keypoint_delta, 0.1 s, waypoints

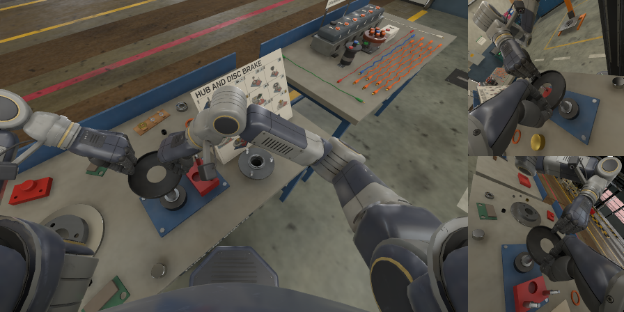R -140 429 227, -7 100 0, -100 -7 2, 0, tips 15 42 124, 16 52 126, 7 45 63, -10 42 56, -22 41 51. L -277 428 227, 7 100 0, -100 7 -2, 0, tips 16 -41 123, 17 -51 124, 6 -45 63, -10 -43 56, -22 -42 51. Base. Head 0 57. Camera 654, 0 84 54, 100 0 0

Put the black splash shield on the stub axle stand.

R496500498505500500496499500t503525487i506473485m500499501r500500501l500500500 L494500497498500502507499502t503477489i505523487m500500500r500500500l500500500 B500500499 E498498
